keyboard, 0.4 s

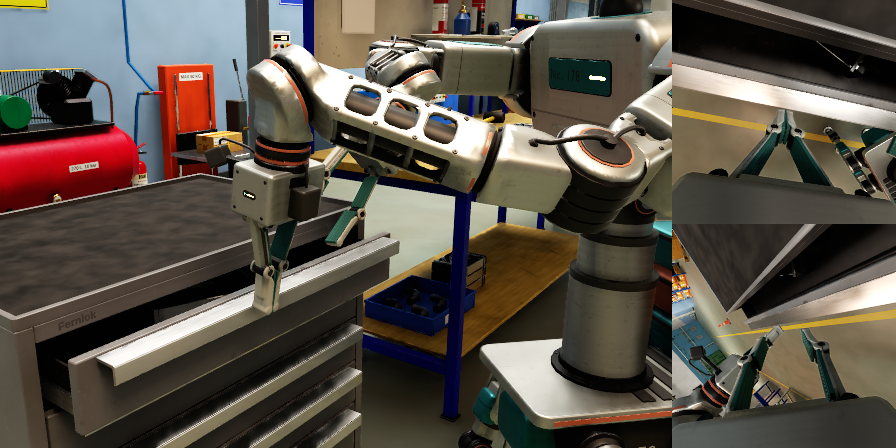R -16 239 875, -49 67 -56, 58 73 36, 60. L -86 313 762, -13 99 11, 60 -1 80, 0. Camera 1205, 0 27 96, 100 -1 0

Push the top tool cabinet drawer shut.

L> a30 w22
